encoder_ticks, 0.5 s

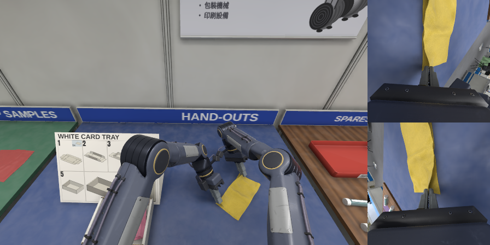R joints 10 75 29 41 -64 109 -115, 561 -283 826, -49 -37 -79, 58 54 -61, 2. L joints -31 69 -9 70 30 66 -34, 431 -144 826, -45 -42 -79, -57 -54 62, 1. Torso joints 484. Base. Camera 61 -1 1512, 79 0 -61, 0 -100 0
2164,2906,2376,2518,1320,3284,738,2,1696,2838,1941,2847,2385,2796,1658,1,484,0,0,2048

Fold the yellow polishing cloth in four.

2162,2910,2375,2509,1320,3286,733,19,1700,2845,1942,2836,2382,2809,1658,19,484,0,0,2048
